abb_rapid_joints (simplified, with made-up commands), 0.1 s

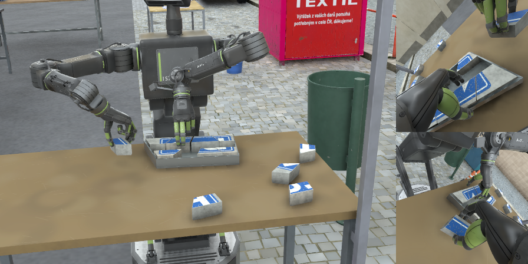R joints 89 61 -90 98 125 -81 -78, 404 -238 85, -1 -1 -100, -38 93 0, 40, tips 15 18 124, 24 74 126, 7 74 126, -10 41 57, -22 41 52. L joints 105 7 -110 129 59 -85 122, 335 -26 53, -2 2 -100, -100 8 3, 70, tips 14 -5 125, 24 -89 125, 6 -89 126, -10 -40 60, -22 -40 54. Torso joints 385. Base. Camera 1963 -162 705, -93 11 -36, 14 99 -3
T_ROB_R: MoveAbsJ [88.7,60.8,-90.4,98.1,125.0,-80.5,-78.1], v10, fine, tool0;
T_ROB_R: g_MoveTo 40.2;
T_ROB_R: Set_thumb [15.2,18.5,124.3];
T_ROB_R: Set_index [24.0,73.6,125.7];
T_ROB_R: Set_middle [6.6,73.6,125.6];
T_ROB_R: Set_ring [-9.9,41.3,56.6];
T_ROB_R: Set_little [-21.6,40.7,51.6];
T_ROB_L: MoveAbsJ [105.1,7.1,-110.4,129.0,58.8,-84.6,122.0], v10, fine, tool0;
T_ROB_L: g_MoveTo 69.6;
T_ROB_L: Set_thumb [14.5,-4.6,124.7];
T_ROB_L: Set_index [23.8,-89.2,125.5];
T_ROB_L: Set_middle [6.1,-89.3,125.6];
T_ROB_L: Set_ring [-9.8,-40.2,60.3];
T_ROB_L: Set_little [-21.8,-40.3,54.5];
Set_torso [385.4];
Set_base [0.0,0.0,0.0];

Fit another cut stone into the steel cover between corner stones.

T_ROB_R: MoveAbsJ [92.5,62.0,-92.1,105.4,121.4,-68.6,-57.3], v300, fine, tool0;
T_ROB_R: g_MoveTo 25.2;
T_ROB_R: Set_thumb [17.6,47.4,116.3];
T_ROB_R: Set_index [22.4,58.0,122.4];
T_ROB_R: Set_middle [6.0,58.9,121.1];
T_ROB_R: Set_ring [-10.5,41.8,56.1];
T_ROB_R: Set_little [-21.2,40.7,51.6];
T_ROB_L: MoveAbsJ [108.2,9.5,-108.8,129.2,62.4,-84.0,120.2], v150, fine, tool0;
T_ROB_L: g_MoveTo 63.9;
T_ROB_L: Set_thumb [15.5,-11.6,124.7];
T_ROB_L: Set_index [23.8,-85.1,125.5];
T_ROB_L: Set_middle [6.1,-84.8,125.1];
T_ROB_L: Set_ring [-9.8,-40.2,65.1];
T_ROB_L: Set_little [-20.7,-39.1,58.5];
Set_base [0.1,-0.1,0.0];
